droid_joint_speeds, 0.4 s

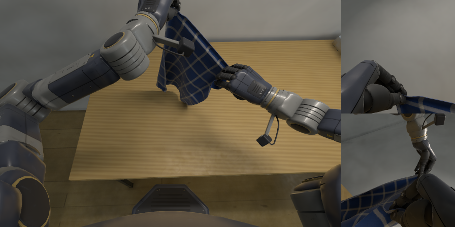R joints 83 91 -124 118 -131 -30 171, 439 -150 1079, 72 42 -55, 8 74 67, 0, tips 14 41 125, 21 49 125, 5 48 126, -13 50 123, -27 49 109. L joints 27 68 -72 115 -1 -65 68, 558 -11 1229, 73 -31 -61, -61 12 -79, 0, tips 15 -44 125, 22 -54 127, 4 -48 126, -12 -47 122, -28 -49 109. Torso joints 635. Base. Head 0 60. Camera 100 -1 1479, 50 0 -87, 0 -100 0

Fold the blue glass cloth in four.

[-0.01, -0.01, 0.04, 0.07, 0.18, 0.16, -0.24, 1.00, 0.000, 0.000, 0.000, 0.000, 0.000, 0.000, 0.000, 0.000, 0.000, 0.000, 0.000, 0.000, 0.000, 0.000, 0.000, 0.00, -0.01, 0.00, 0.00, -0.01, 0.00, 0.00, 1.00, 0.000, 0.000, 0.000, 0.000, 0.000, 0.000, 0.000, 0.000, 0.000, 0.000, 0.000, 0.000, 0.000, 0.000, 0.000, 0.002, 0.000, 0.000, 0.000, 0.00, 0.00]
